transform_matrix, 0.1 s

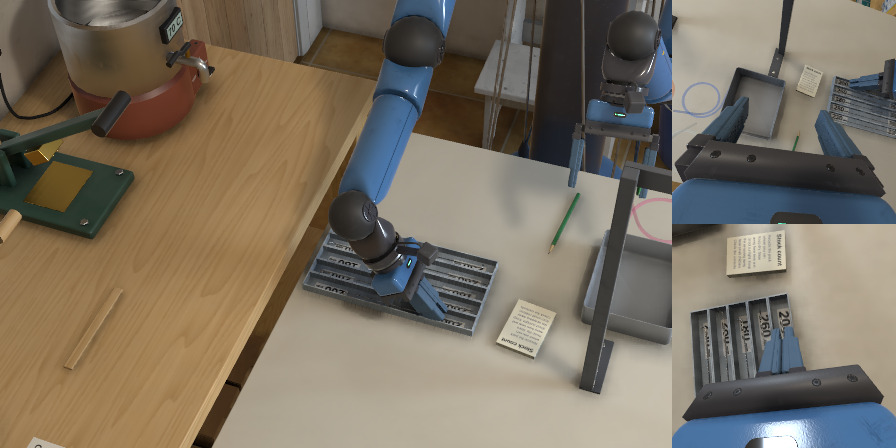R 705 -116 20, 5 59 -81, 100 -8 0, 5. L 537 111 198, 63 2 -78, 3 -100 0, 94. Camera 1756 120 1453, -62 -23 -75, -29 96 -5
right matrix: 0.063 0.997 0.046 0.705 0.807 -0.078 0.586 -0.116 0.588 0.000 -0.809 0.020; gripper: 0.005
left matrix: 0.778 0.026 0.627 0.537 0.019 -1.000 0.018 0.111 0.627 -0.002 -0.779 0.198; gripper: 0.094

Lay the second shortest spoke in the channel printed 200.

right matrix: 0.064 0.997 0.046 0.704 0.807 -0.078 0.586 -0.116 0.588 0.000 -0.809 0.020; gripper: 0.002
left matrix: 0.778 0.026 0.627 0.537 0.019 -1.000 0.018 0.111 0.628 -0.002 -0.779 0.198
